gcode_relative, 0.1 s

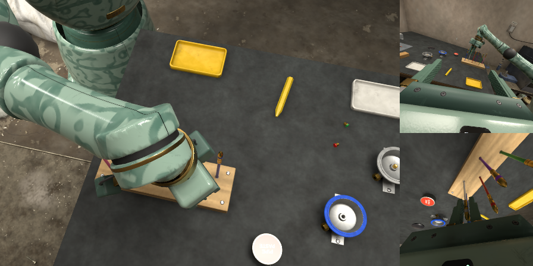R 730 -144 108, 1 28 -96, -100 6 0, 14. L 455 259 241, 67 -74 -10, -74 -67 6, 110. Camera 861 -238 627, -32 24 -92, 60 80 0

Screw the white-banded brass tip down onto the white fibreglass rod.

T1 G91 G1 X0.7 Y-0.6 Z0.6 A0.0 B-0.2 C-6.1 S14.0
